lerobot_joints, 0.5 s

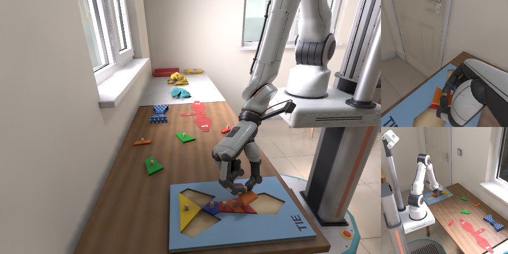R joints -43 31 130 -12 -29 54, 412 442 69, -18 39 -90, 90 43 1, 0, tips 24 50 154, 26 78 157, 9 64 89, -15 61 79, -31 59 72. Torso joints 535. Base. Camera 540 867 476, 2 -90 -43, -100 -1 -4
{"j1.pos": -43.2, "j2.pos": 30.7, "j3.pos": 129.6, "j4.pos": -11.5, "j5.pos": -29.0, "j6.pos": 54.2, "grip.pos": 0, "thumb_x.pos": 24.3, "thumb_y.pos": 50.4, "thumb_z.pos": 154.2, "index_x.pos": 26.0, "index_y.pos": 78.4, "index_z.pos": 156.7, "middle_x.pos": 9.1, "middle_y.pos": 63.8, "middle_z.pos": 89.3, "ring_x.pos": -14.7, "ring_y.pos": 61.0, "ring_z.pos": 79.5, "little_x.pos": -31.3, "little_y.pos": 59.3, "little_z.pos": 72.0, "t1.pos": 534.8, "forward.pos": 0.0, "left.pos": 0.0, "turn_left.pos": 0.0}

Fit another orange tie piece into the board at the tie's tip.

{"j1.pos": -43.1, "j2.pos": 32.4, "j3.pos": 134.9, "j4.pos": -27.4, "j5.pos": -38.9, "j6.pos": 60.0, "grip.pos": 0, "thumb_x.pos": 25.4, "thumb_y.pos": 55.8, "thumb_z.pos": 151.4, "index_x.pos": 27.1, "index_y.pos": 72.2, "index_z.pos": 153.3, "middle_x.pos": 9.1, "middle_y.pos": 63.3, "middle_z.pos": 89.6, "ring_x.pos": -14.6, "ring_y.pos": 60.7, "ring_z.pos": 79.4, "little_x.pos": -30.7, "little_y.pos": 59.0, "little_z.pos": 72.3, "t1.pos": 534.8, "forward.pos": 0.0, "left.pos": 0.0, "turn_left.pos": 0.0}
